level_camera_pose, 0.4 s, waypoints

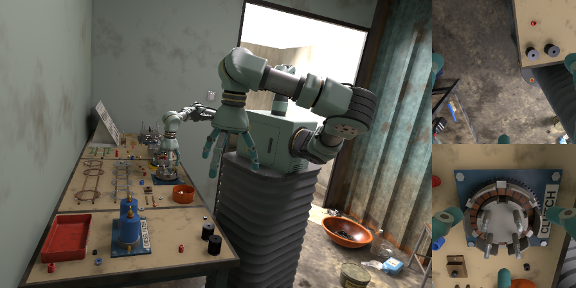R -193 469 1303, 1 100 -1, 98 -1 -19, 106, tips 0 -60 146, 53 30 147, -53 31 147. L 49 207 642, 0 100 0, -63 0 78, 142, tips 0 82 147, 71 -41 147, -71 -41 147. Base. Camera 550, 3 24 97, 99 -13 0
R452617576501600499598499481106t500500500i500500500m500500500 L512552410500600500437500578142t500500500i500500500m500500500 B500500500

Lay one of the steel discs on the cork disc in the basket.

R448601570501600500599499485094t500504500i493497500m507497500
